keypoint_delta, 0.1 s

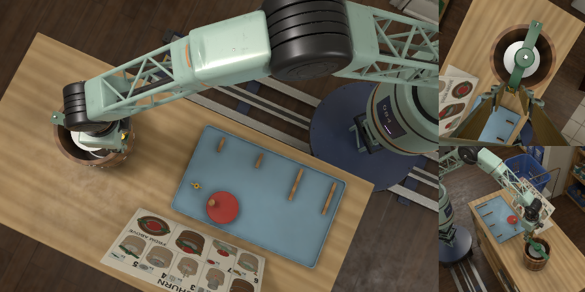R -256 1270 210, 0 100 0, 6 0 100, 44. Base. Camera 1506, 1 99 14, 100 -1 0

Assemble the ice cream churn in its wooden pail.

R500500500503500540497500460 B500500500
